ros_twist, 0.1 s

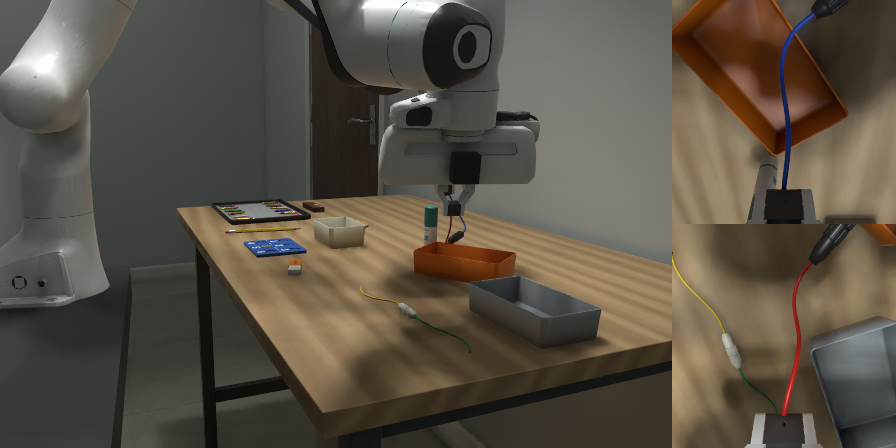R 595 -44 926, 4 15 -99, 96 -27 0, 0. L 685 135 926, 5 0 -100, -100 1 -5, 0. Camera 213 -696 1048, 31 93 -19, 95 -32 0

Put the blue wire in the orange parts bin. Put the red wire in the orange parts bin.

right_twist: {linear: {x: 0.172, y: 0.090, z: 0.002}, angular: {x: 0.06, y: -0.12, z: 0.50}}
right_gripper: {position: 0.000}
left_twist: {linear: {x: 0.098, y: 0.069, z: 0.003}, angular: {x: -0.06, y: 0.09, z: 0.91}}
left_gripper: {position: 0.000}
